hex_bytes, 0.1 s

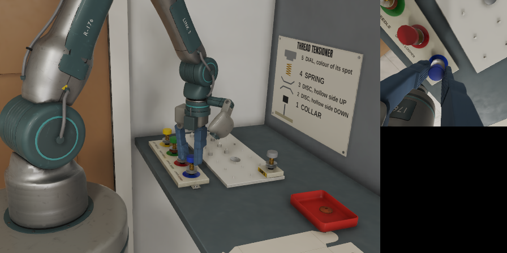R 28 454 1015, 0 100 0, 86 -1 -51, 28. Base. Camera 517, 1 33 94, 100 -2 0

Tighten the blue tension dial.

800800800800800800FFF800800800
